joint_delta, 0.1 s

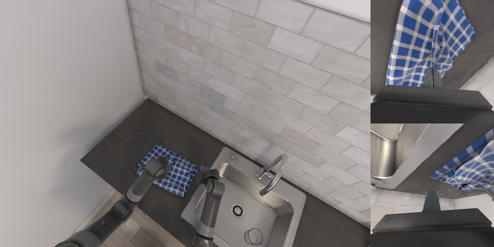R joints 50 -11 64 20 -70 -29, 720 67 255, 49 54 -68, -74 67 0, 0. L joints 34 10 101 9 -110 -52, 613 231 243, 42 0 -91, 80 47 37, 2. Torso joints 760. Camera 313 -25 1267, 49 28 -83, 56 -83 6

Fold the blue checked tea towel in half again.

R500500500500500500501 L495496499498500499498
